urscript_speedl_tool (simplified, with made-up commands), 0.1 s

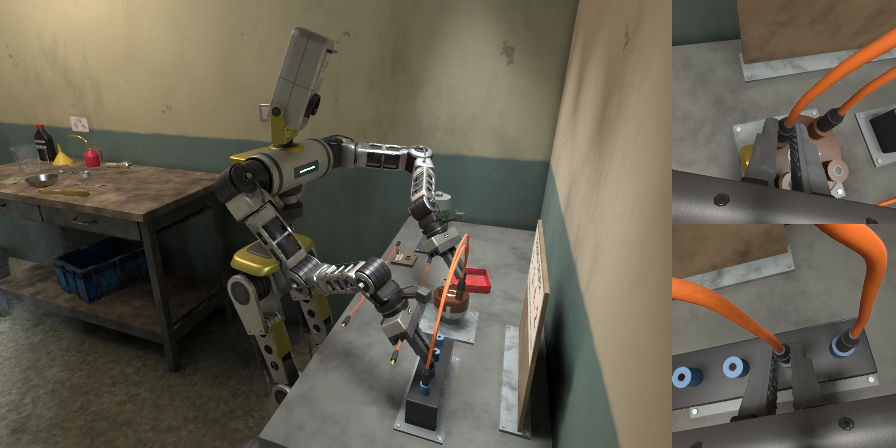R 188 598 734, 56 80 -24, -38 -1 -93, 13. L 336 565 1033, 47 74 -49, -73 1 -68, 13. Base. Camera 717, 0 37 93, 100 1 0

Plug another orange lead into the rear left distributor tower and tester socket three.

right: speedl(in_tool([-0.007, -0.002, 0.011, 0.00, 0.00, 0.00]), a=5)
right: rq_move(255)
left: speedl(in_tool([-0.010, 0.004, 0.006, 0.00, 0.00, 0.00]), a=5)
left: rq_move(255)
set_base([0.000, 0.000, 0.00])
